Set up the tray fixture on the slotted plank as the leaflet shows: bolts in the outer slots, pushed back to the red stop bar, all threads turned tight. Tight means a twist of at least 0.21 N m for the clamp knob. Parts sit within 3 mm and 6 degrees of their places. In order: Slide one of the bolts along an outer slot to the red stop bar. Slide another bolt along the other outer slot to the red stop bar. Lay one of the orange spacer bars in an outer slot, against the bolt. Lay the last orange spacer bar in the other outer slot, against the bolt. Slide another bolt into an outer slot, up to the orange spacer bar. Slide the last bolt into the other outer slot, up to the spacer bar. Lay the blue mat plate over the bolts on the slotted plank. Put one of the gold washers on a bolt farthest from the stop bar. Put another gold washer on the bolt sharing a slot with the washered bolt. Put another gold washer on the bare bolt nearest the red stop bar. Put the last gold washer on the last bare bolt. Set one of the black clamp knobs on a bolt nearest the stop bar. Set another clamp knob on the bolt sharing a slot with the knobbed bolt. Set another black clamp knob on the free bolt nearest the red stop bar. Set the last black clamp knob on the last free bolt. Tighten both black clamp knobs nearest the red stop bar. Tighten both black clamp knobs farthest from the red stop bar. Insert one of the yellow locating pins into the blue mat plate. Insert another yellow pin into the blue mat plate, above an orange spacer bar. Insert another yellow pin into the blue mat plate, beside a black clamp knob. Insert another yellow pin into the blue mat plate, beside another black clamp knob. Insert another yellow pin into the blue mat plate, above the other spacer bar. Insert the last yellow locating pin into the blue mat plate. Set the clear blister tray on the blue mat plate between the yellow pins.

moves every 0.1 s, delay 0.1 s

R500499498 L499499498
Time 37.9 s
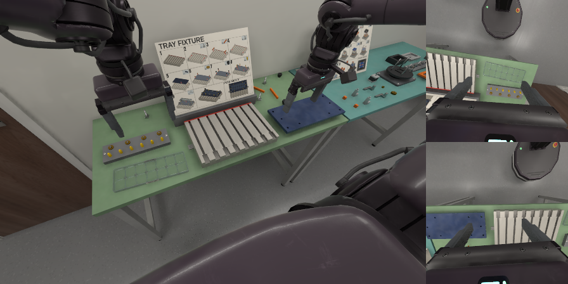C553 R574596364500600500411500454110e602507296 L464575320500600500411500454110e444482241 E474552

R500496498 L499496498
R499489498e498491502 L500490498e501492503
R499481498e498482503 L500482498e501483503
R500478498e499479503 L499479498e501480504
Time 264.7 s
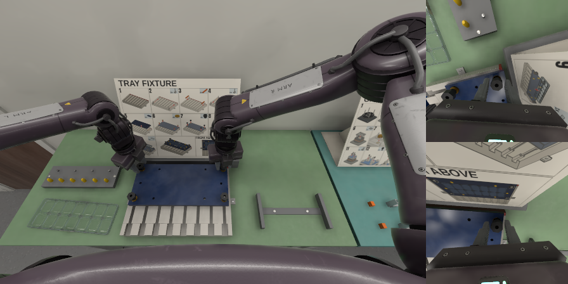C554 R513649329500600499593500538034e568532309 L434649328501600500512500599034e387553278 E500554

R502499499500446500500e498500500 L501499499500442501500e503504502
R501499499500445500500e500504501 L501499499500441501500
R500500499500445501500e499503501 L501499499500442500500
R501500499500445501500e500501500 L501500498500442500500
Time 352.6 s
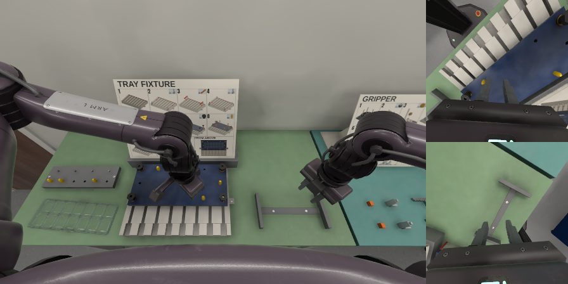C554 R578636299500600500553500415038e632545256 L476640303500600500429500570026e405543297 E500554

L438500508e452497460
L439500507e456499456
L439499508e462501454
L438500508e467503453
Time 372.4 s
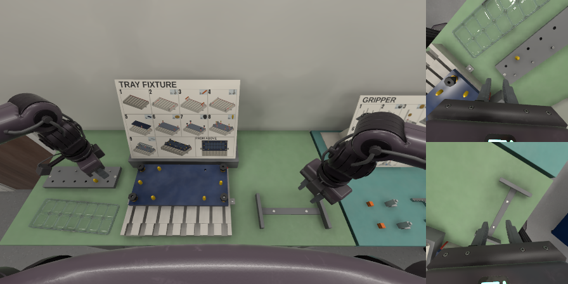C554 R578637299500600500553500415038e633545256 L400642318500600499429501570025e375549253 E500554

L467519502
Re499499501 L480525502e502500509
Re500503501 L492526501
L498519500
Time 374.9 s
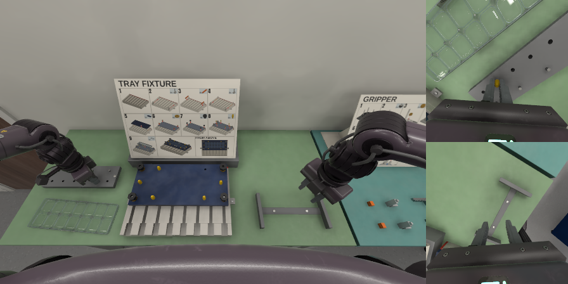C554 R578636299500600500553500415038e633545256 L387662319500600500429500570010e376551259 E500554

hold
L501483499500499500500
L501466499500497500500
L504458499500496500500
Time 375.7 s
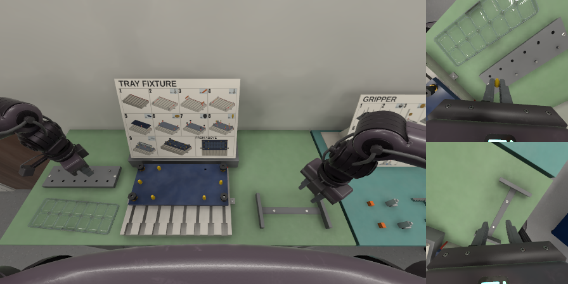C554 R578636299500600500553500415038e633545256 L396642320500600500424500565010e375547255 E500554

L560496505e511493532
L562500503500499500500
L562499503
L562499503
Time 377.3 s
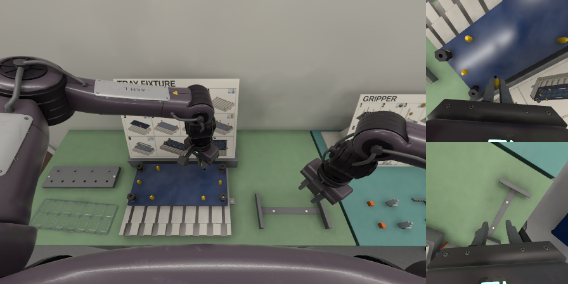C554 R577637299500600500553500415038e631545255 L494647328500600499416500554010e430549308 E500554

hold
hold
L499499499
hold
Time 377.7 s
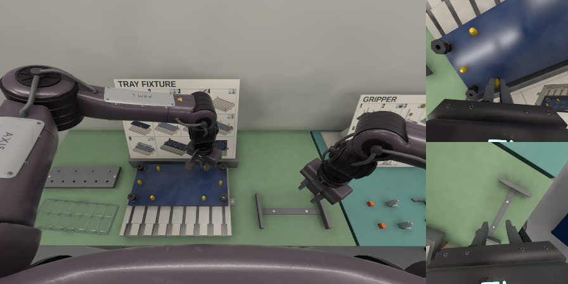C554 R578636299500600500553500415038e632545255 L495649329501600500413500549010e431550308 E500554

hold
L498500500
L497500500
hold
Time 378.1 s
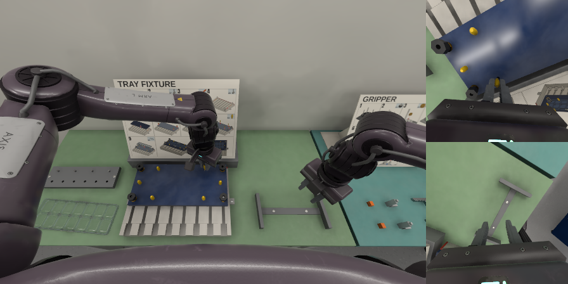C554 R578636299500600500552500415038e632545255 L495649329500600500413500549010e430550308 E500554

hold
hold
L499500499
L499502498
L499503498
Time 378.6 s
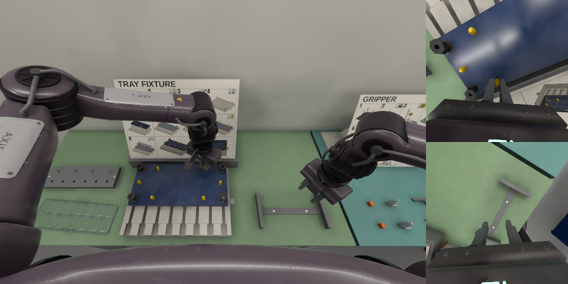C554 R578636299500600500553500415038e632545255 L495649329500600500413500549010e430550308 E500554

L499504499
L499505499
L499505499
L499505499
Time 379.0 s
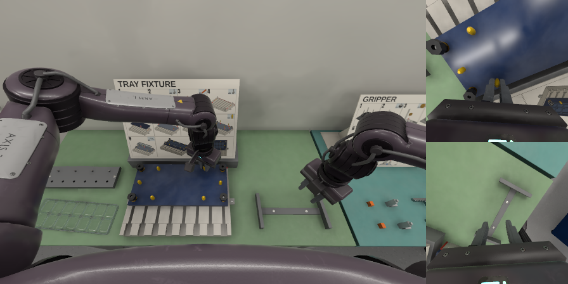C554 R578636299500600500553500415038e632545255 L495652329500600500413500549010e431551308 E500554

L499504499
L499503499
hold
hold
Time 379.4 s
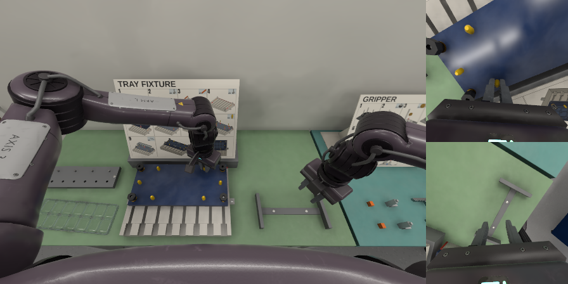C554 R578636299500600500553500415038e632545255 L495653329500600500413500549010e431552308 E500554

hold
L499499499500500500512
hold
hold
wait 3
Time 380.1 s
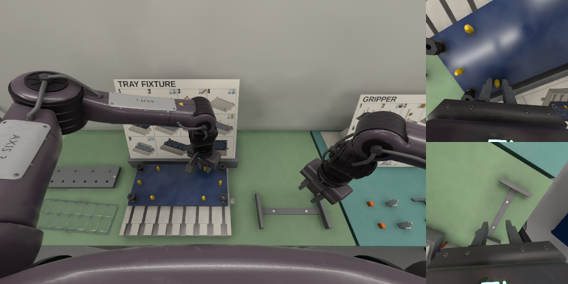C554 R578636299500600500553500415038e632545255 L495653329500600500413500549022e431552308 E500554

L498494498500501500500
L497479498500504500500
L490468496500507500540
L472471490500510500540
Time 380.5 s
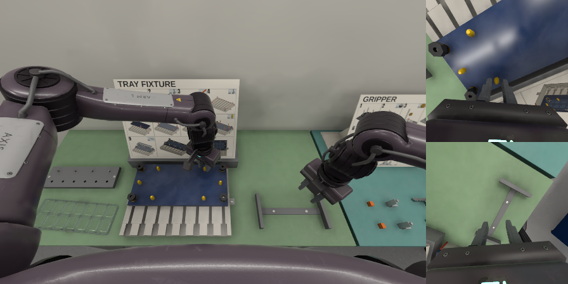C554 R578636299500600500553500415038e632545255 L491644327500600500417500556044e427548308 E500554

L455481483500512500540e458482485
L445491480500513500540e451486479
L441497479500513500540e449493473
L440500478500513500530e452496468
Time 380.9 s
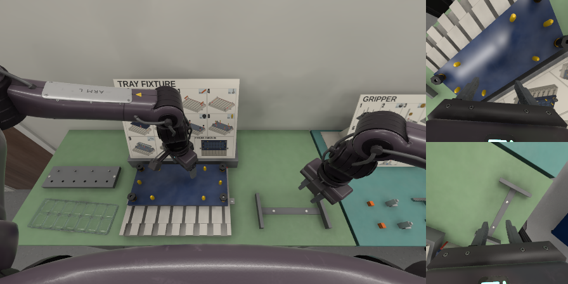C554 R578636299500600500553500415038e632545255 L471640320500600500428500570094e406542298 E500554

L441500478499513501500e452498463
L441499479499513501500e454499457
L440500478500513500500e456501449
L441500478500513500500e461505445
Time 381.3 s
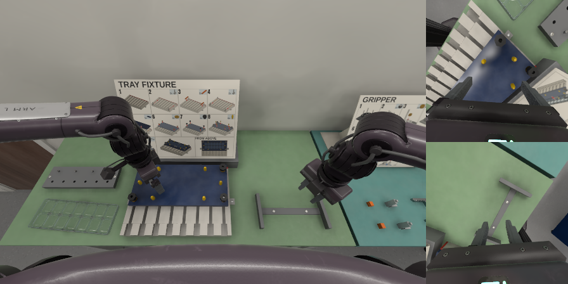C554 R578637299500600500553500415038e632545255 L445641310500600500444500583110e385542277 E500554

L441499478500513500500e467509440
L441500478500513501500e472512436
L440500478500513501500
L441500479500513500500
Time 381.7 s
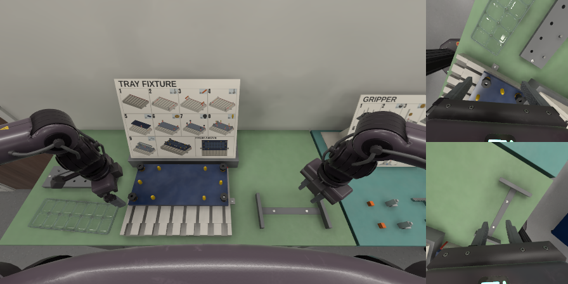C554 R578636299500600500553500415038e633545256 L419640301500600500462500592110e373548248 E500554

L442500479500513500500
L441499478500513501500e500511450
L441501478500513501500e503500459
L444506480500513501500e503491470
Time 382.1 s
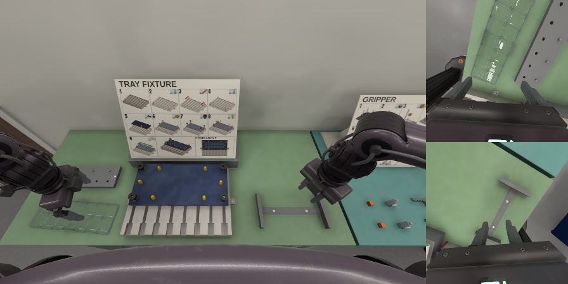C554 R578637300500600500553500415038e633545256 L393641292501600500481500598110e374553224 E500554

L454512484500514501500e502490483
L472519490500516501500
L488520495500515501500
L497511498500509501500
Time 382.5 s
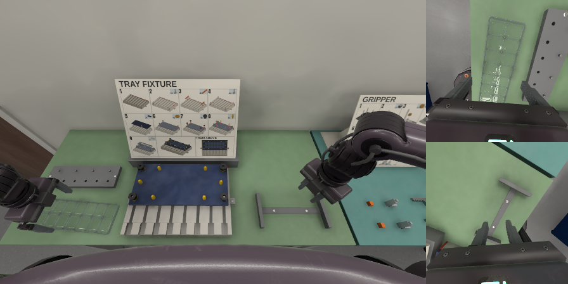C554 R578636300500600500553500415038e633545256 L379649287500600499503501600110e374550220 E500554

hold
hold
hold
L500499499
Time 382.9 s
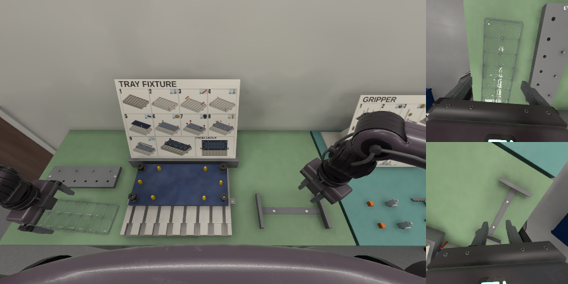C554 R578636300500600500553500415038e633545256 L379649287500600500506500600110e374550220 E500554

L500500499
L501507500
L503517500500501500500
L503522501
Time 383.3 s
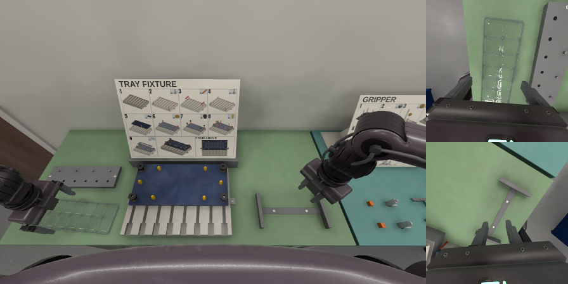C554 R578636300500600500553500415038e633545256 L379653287500600500506501600110e374550222 E500554

L502523500500501500500
L502522500501501500500
L501521499
L501517499
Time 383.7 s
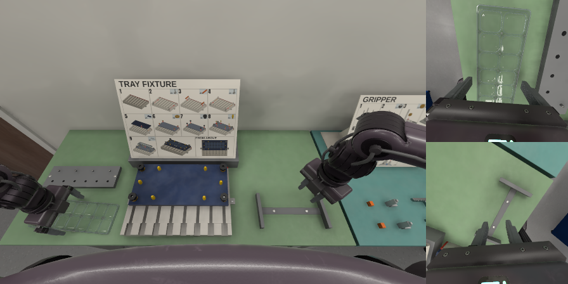C554 R578636300500600500553500415038e633545256 L380663287500600500507500600110e373550227 E500554

L501511499500500500485
L500505499
hold
hold
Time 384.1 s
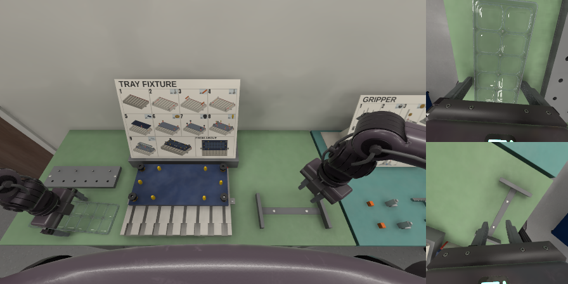C554 R578636299500600500553500415038e633545256 L380667287500600500507500600105e373551230 E500554

hold
hold
hold
L501499499500500500493
L501499499500500500504
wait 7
L502499499
hold
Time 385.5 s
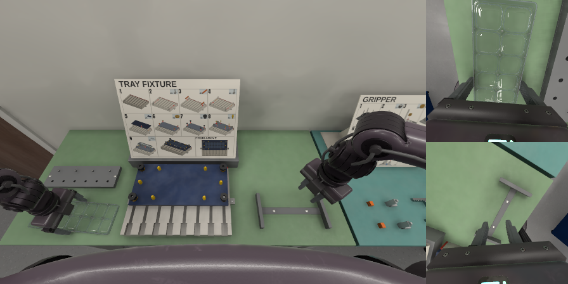C554 R578636300500600500553500415038e633545256 L380667287500600500507500600099e373550230 E500554

hold
L501483499500499500500
L501467499500497500500
L502459499500496500500e504500479
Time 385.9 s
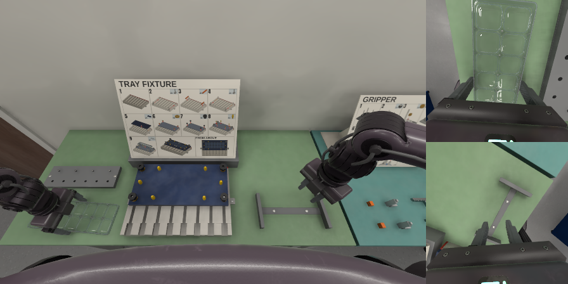C554 R578636299500600500553500415038e633545256 L380662287500600500506500600099e373550225 E500554

L507458501500496500500
L521464505
L536473509
L549485514
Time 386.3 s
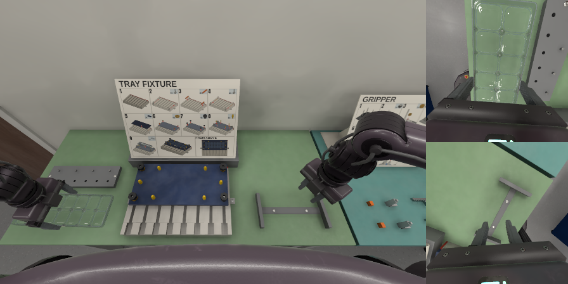C554 R578636300500600500553500415038e633545257 L387645289500600500502500600099e374550223 E500554

L557495516
L560499515500501500500
L560499515500502500500
L560499516
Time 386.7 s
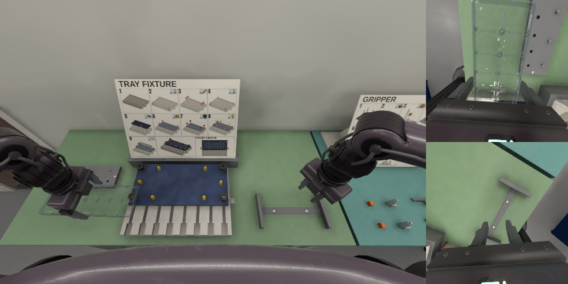C554 R578636300500600500553500415038e633545256 L411643296499600500503500600099e373551242 E500554

L560499516500501499500e513501563
L559500515e520499563
L559499516501501500500e527500563
Re499499502 L560499515500502500500e535496563
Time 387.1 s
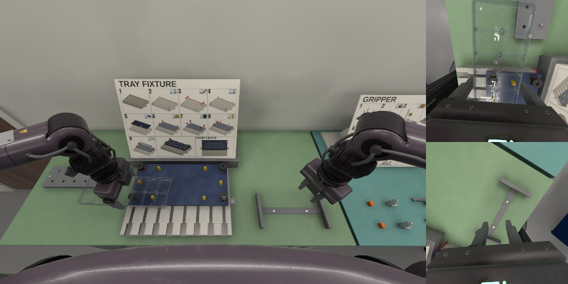C554 R578637299500600500553500415038e633545256 L437643304500600500504500600099e381552270 E500554

Re499500502 L559499515e543488560
L558500516500501499500e547490553
L555502515e547499543
L542507510501497499500e538505530
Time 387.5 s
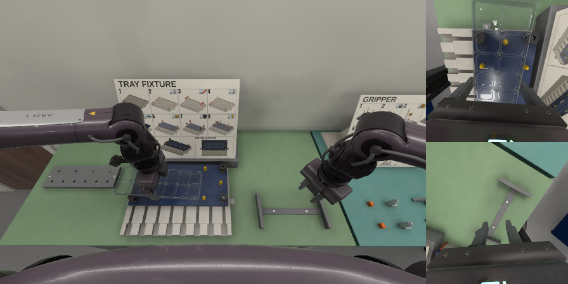C554 R578637299500600500553500415038e632545255 L463643312500600499506501600099e400548294 E500554

L525511505501493500500
L510508502501494500500
hold
L498500498500500499500
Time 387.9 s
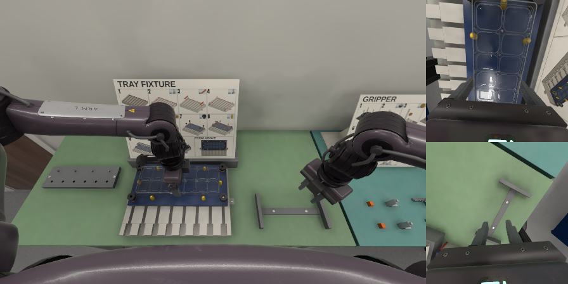C554 R578636299500600500552500415038e632545255 L473647314499600500499500600099e407550299 E500554

hold
hold
L499501499
L499502499
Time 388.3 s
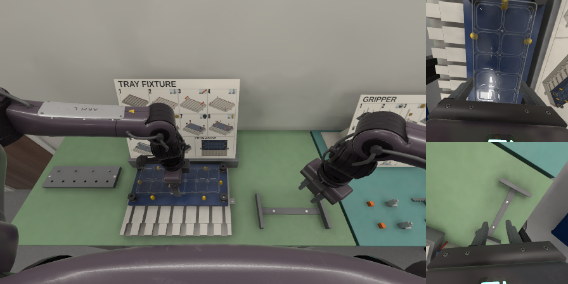C554 R578636299500600500553500415038e632545255 L473647314500600500499500600099e407551298 E500554

L498503499
L498504499
L499505499
L499505499
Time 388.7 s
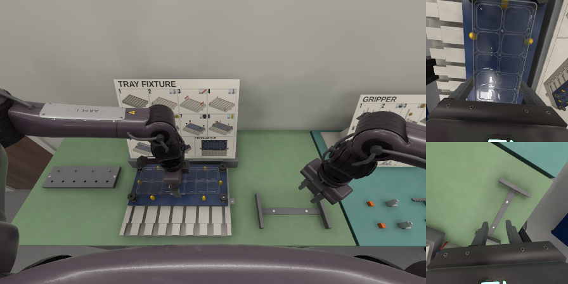C554 R578636299500600500553500415038e632545255 L473649314500600500499500600099e407552298 E500554

L499505499
L499505499
L499505499
L499505499
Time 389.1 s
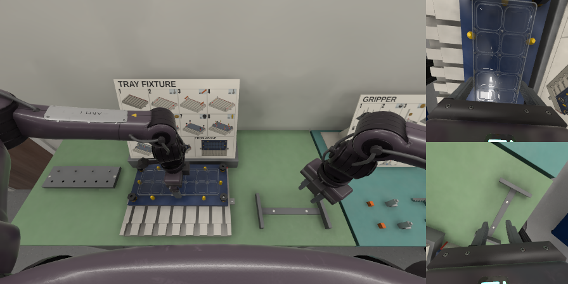C554 R578636299500600500553500415038e632545255 L473651314500600500499500600099e407553299 E500554

L500505499
hold
L499501499
hold
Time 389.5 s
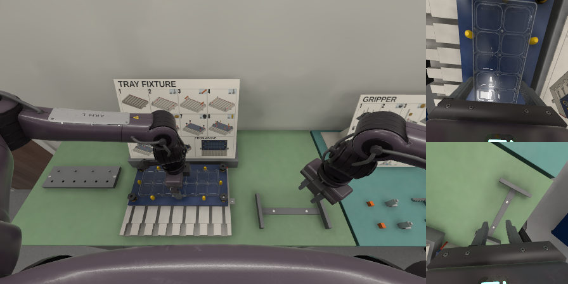C554 R578636299500600500553500415038e632545255 L473653314500600500499500600099e407554299 E500554

hold
L499500499500501500511
hold
L499500499500500500500
hold
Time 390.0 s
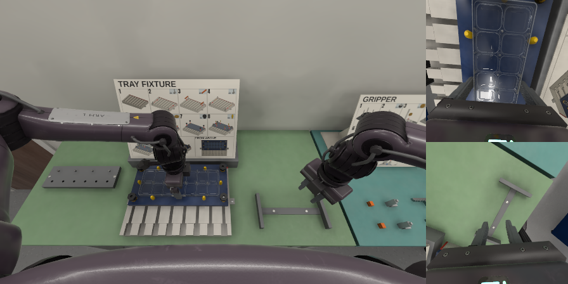C554 R578636299500600500553500415038e632545255 L473653314500600500500500600110e407554299 E500554

hold
hold
L499494499
L499479499
L491468499
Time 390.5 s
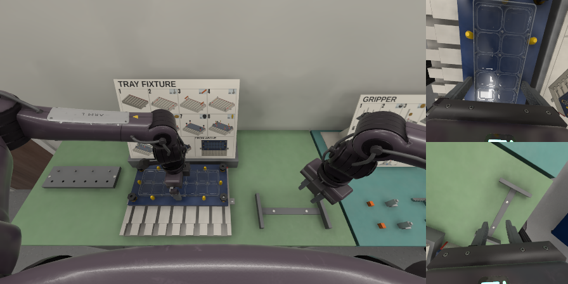C554 R578636299500600500553500415038e632545255 L473649314500600500500500600110e407552298 E500554

L471472500e477474484
L453481501e468475474
L442491502e460487464
L437498502
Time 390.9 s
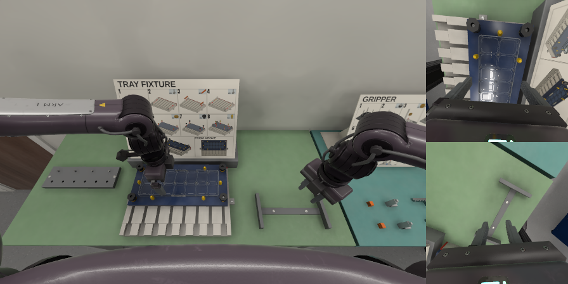C554 R578636299500600500553500415038e632545255 L455640315500600500500500600110e392543287 E500554

L436500502
L436500502
L437500502
L438499503
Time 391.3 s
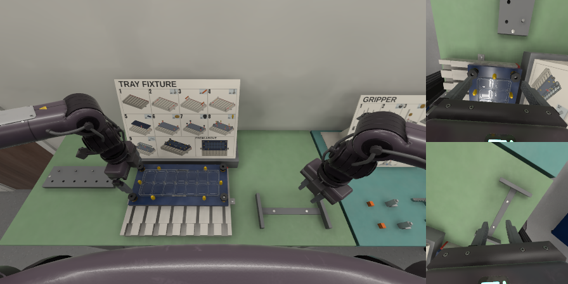C554 R578636299500600500553500415038e633545255 L427641316501600500500500600110e379545266 E500554

L439499506e488501471
L447497516e497498490
L468492535e507494517
L489490546
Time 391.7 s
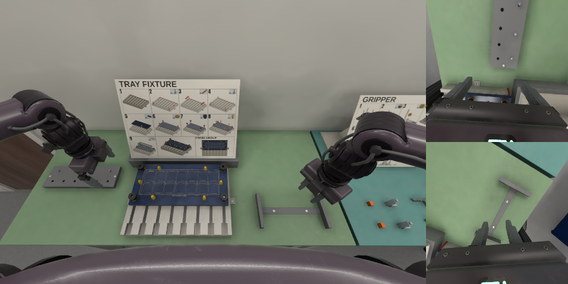C554 R578636300500600500553500415038e633545256 L405638328501600500500500600110e378545262 E500554

L506490542
L513493528
L508496511
L502498500
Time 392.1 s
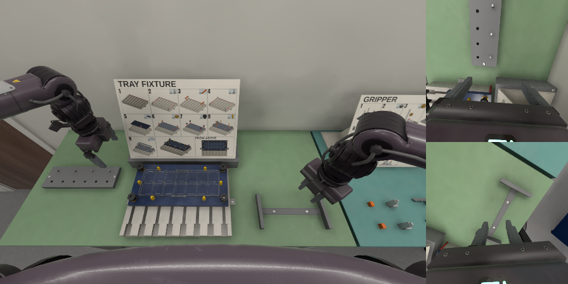C554 R578636299500600500553500415038e632545255 L407636337500600499500501600110e382543272 E500554

hold
hold
hold
hold
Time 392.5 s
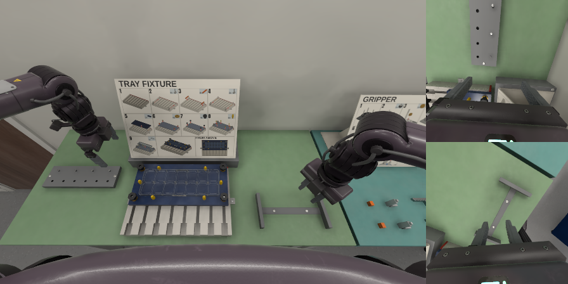C554 R578636299500600500553500415038e633545256 L407636337500600500500500600110e383543272 E500554

L501500500
hold
hold
hold
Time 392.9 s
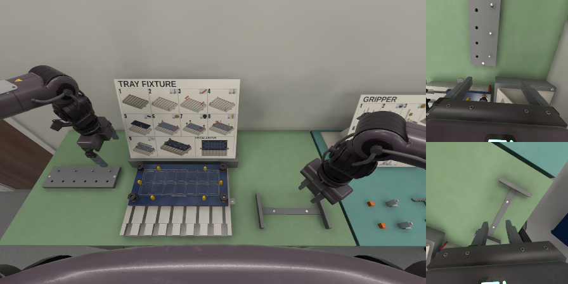C554 R578636299500600500553500415038e633545255 L407637337500600500500500600110e382543272 E500554

hold
hold
hold
L500499499
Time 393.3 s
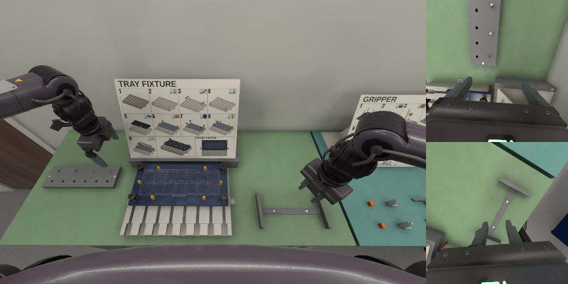C554 R578636299500600500553500415038e633545255 L407637337500600500500500600110e382543272 E500554

hold
hold
hold
hold
